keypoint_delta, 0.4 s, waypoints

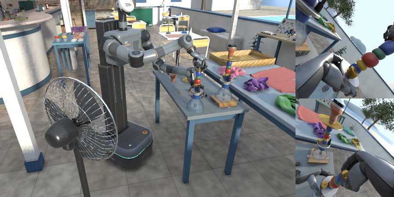R 349 472 1376, 2 100 7, 93 1 -37, 21, tips 12 27 123, 25 61 124, 6 68 124, -13 40 63. L 348 649 1383, -51 9 -86, -86 -12 50, 79, tips 20 -1 126, 29 -105 124, 6 -88 125, -17 -97 121. Base. Camera 1492, -1 45 89, 100 1 0

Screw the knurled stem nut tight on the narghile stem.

R499500496523500494480500501t510527491i499490497m500484494r500500496 L500504502514502491487498508t502461498i496529505m500501500r500500500 B500500500
